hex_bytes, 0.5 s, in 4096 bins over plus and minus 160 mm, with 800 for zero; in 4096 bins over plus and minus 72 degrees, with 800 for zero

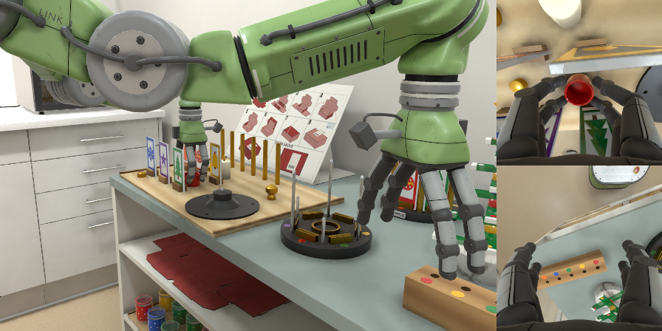R 194 205 472, 0 100 0, -33 0 94, 126, tips 18 -74 147, 18 74 147, -18 74 147, -18 -74 147. L -148 317 1118, 0 100 0, 48 0 -88, 37, tips 18 26 146, 18 -26 146, -18 -26 146, -18 26 146. Base. Camera 353, 0 25 97, 100 -1 0

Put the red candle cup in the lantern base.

8008008008008008000008008008008008008008008008008008008007FA801808800800800E868017617D28008D67B98008DA7B98007237B8800800800
